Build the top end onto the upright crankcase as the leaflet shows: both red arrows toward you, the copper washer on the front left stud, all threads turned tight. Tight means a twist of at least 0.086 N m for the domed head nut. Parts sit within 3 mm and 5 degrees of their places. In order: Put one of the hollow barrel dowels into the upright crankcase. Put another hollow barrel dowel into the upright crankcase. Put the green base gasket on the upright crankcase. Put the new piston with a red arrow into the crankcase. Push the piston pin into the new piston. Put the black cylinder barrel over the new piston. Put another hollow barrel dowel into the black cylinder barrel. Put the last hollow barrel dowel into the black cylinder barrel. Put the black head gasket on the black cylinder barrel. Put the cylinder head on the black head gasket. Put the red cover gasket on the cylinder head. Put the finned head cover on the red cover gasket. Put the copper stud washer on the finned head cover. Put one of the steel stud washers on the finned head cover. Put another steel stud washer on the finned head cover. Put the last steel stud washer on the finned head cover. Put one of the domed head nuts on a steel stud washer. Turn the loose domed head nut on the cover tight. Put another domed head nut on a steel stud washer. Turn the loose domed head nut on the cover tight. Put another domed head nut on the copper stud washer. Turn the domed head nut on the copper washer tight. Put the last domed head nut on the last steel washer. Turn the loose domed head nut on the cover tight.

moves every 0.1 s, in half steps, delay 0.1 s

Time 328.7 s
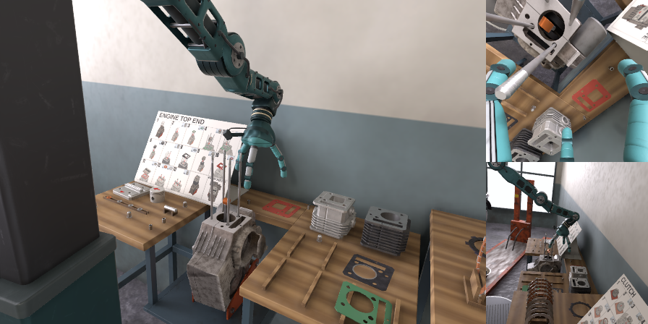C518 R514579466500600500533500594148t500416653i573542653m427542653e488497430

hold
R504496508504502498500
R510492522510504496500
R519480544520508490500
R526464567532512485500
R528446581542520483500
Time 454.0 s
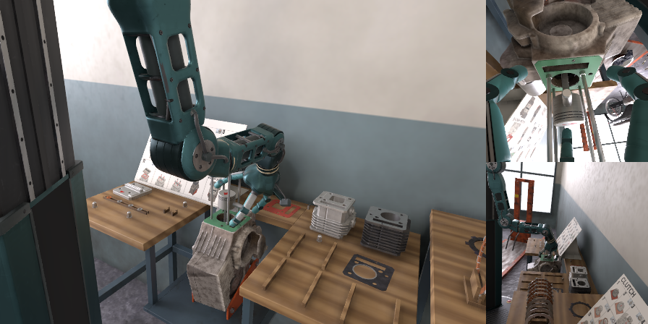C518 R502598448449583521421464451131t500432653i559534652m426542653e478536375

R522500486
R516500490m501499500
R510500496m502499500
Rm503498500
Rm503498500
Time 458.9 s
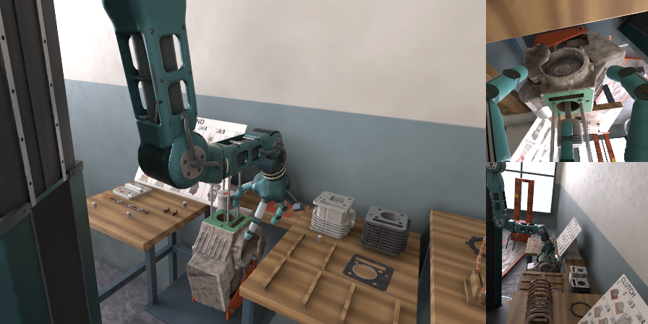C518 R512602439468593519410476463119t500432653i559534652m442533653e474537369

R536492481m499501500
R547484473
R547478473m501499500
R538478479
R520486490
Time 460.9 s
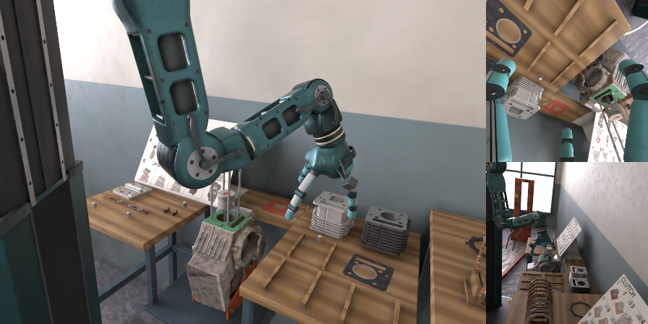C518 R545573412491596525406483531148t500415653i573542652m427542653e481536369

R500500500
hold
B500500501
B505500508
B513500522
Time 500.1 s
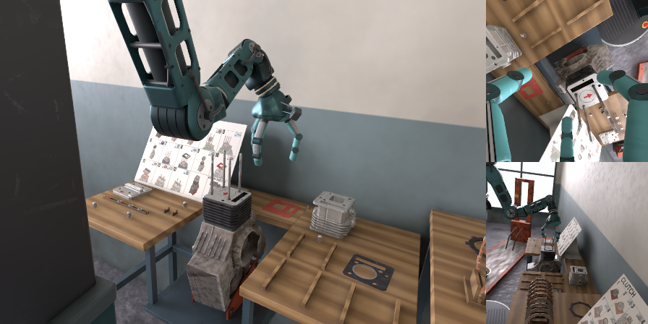C518 R519556440500600500400500500096t500439653i546527653m453527653e476521383

Rt500509500i490494500m510494500
Rt500508500i490494500m511494500
Rt500510500i489494500m511494500
Rt500512500i489494500m511494500 B502500500
Rt500512500i489494500m511494500 B510500500
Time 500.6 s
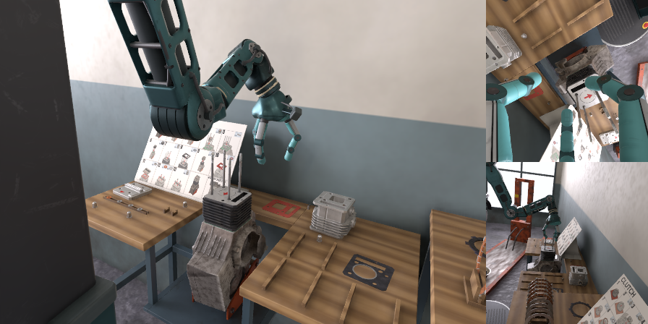C518 R519556440500600500400500500063t500453653i531518653m469518653e476521383

R500500500t500512500i490494500m510494500 B523500500
Rt500513500i495497500m506497500 B538500501
Rt500513500i496498500m504498500 B549500501
Rt500504499i497498499m503498499 B558500501
Rt500509496i485492493m515492493 B562500501
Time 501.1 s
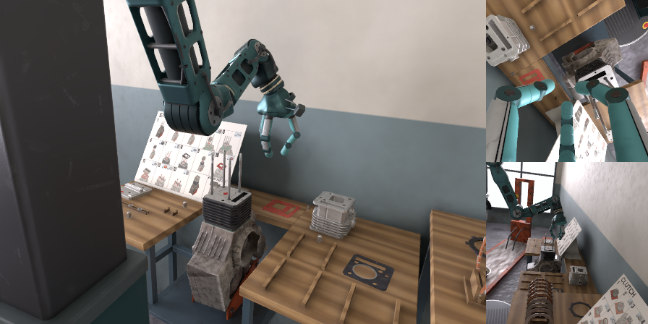C518 R524555452500600501400500500031t500473653i519511653m481511653e481522396

Rt500504500i499500500m501500500 B562500501
Rt500507498i494496497m507496497 B558500501
Rt500497502i507504503m493504503 B549500501
Rt500500501i505503502 B537500500
R498498496500500500500 B524500500
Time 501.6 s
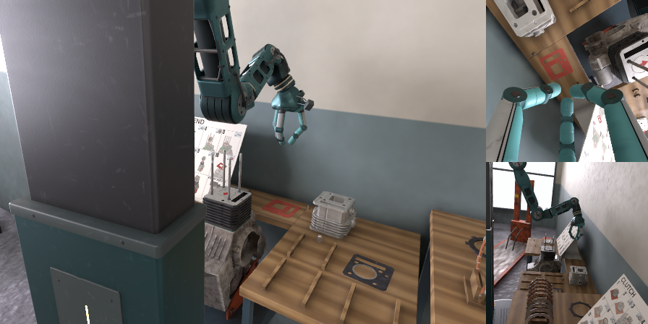C518 R535556482500600500400500499015t500481651i512507650m488507650e492522425

hold
hold
hold
R498496494
hold
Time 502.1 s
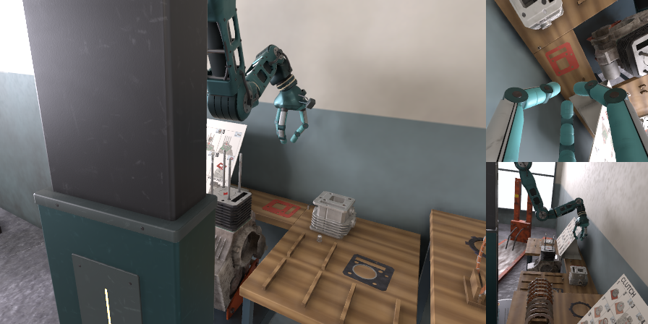C518 R537556487500600500400500499024t500480652i517510652m482510653e494521431

hold
R492508502506504502500
R478512497514510506500
R458518489524520511500
R446522487532530515500
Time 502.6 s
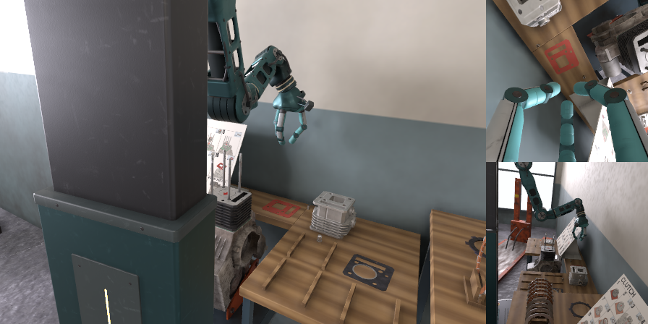C518 R535557487498600504400498502024t500480652i517510652m482510653e493523428

R444524493538538519500
R446524501541542523500
R456520511541544527500
R468516519539546529500
R481512528537550529500
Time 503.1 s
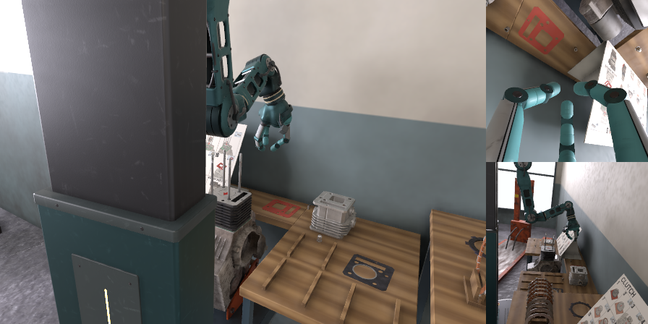C518 R522563487488591539408475531024t500480652i517510652m482510653e486528413

R489510536533550529500
R495510540531550529500
R499510540529552531500
R503508536527552531500
R507510530525554533500
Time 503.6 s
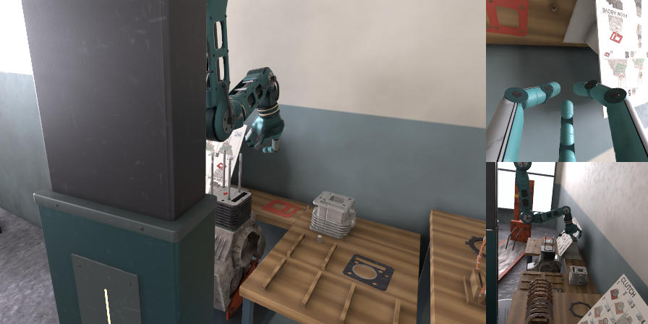C518 R519565497491572569439441554024t500480652i517510652m482510653e485528409

R509510524521554534500
R508512518519554534500
R510514516517554534500
R510520510515554534500
R510522504513556536500
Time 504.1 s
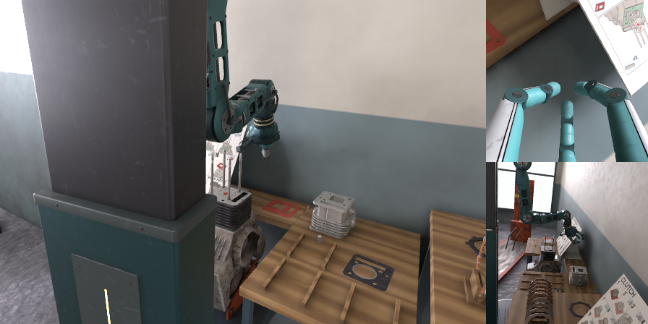C518 R521568503509558581489419558024t500480652i517510652m482510653e484528408

R510524498511556536500
R510526494509556536500
R508530490507556536500
R506532486505554536500
R504534484503554538500
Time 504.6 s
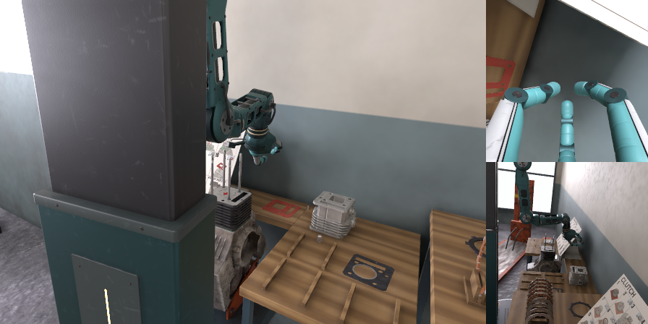C518 R524574503532557576542420543024t500480652i517510652m482510653e484529407

R499538478501554538500
R497538476499556538500
R493540472497556538500
R489540472495554538500
R485542470493552538500
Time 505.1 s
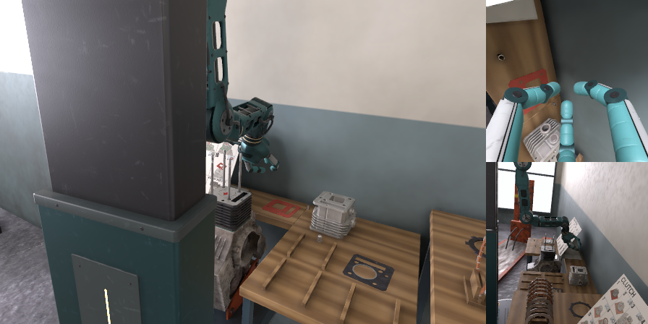C518 R524584497544570556580441511024t500480652i517510652m482510653e484529407

R485540474493554538500
R484540480491554538500
R482538486491552538500
R482536496489552538500
R482534508487552540500
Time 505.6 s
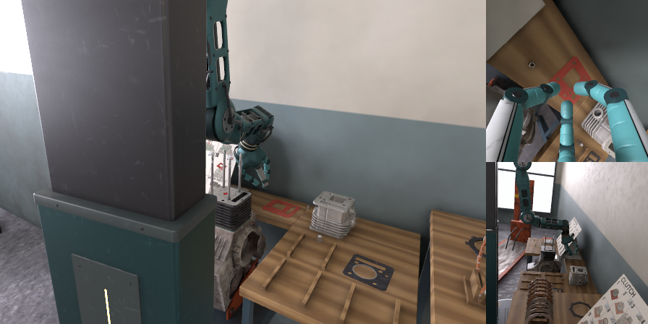C518 R520596490538588530591471471024t500480652i517510652m482510653e485528410

R480532520487552540500
R481528528487550540500
R479522532487546538500
R481514532487540532500
R483508524491530524500
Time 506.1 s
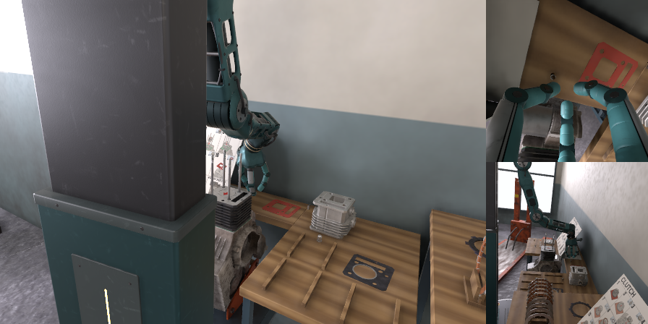C518 R514604495512599506575495434024t500480652i517510652m482510653e492524423

R488504516494520516500
hold
R500500502
R500500500500500500500
hold
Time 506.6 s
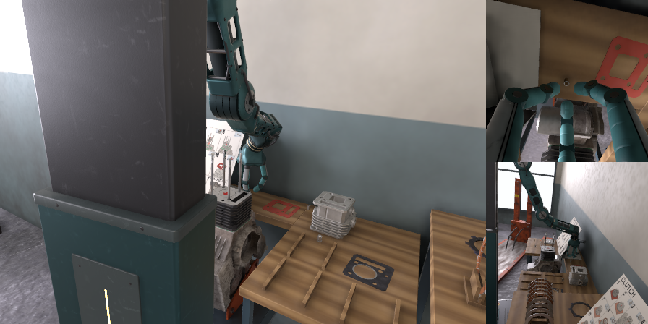C518 R511605498500600500564500423024t500480652i517510652m482510653e495521430

hold
R500508500
R500518500
R498528498
R498536498
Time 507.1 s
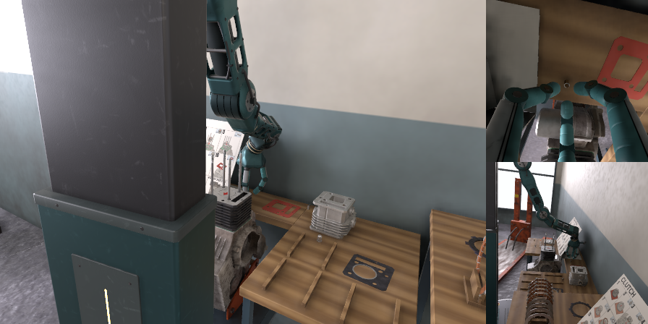C518 R511608498500600500564500423024t500480652i517510652m482510653e496521431

R498536500
R500530500
R500520498
R500514498
hold
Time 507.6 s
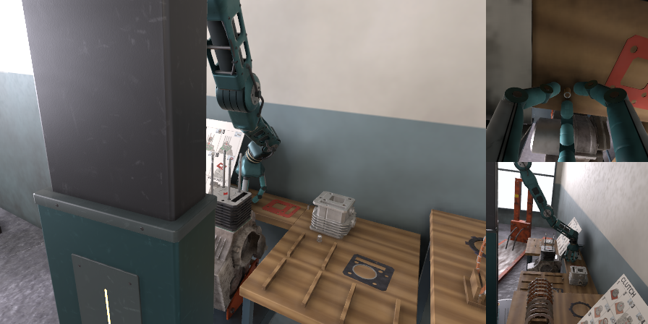C518 R511615498500600500564500423024t500480652i517510652m482510653e499517437

hold
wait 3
R500500498
hold
hold
hold
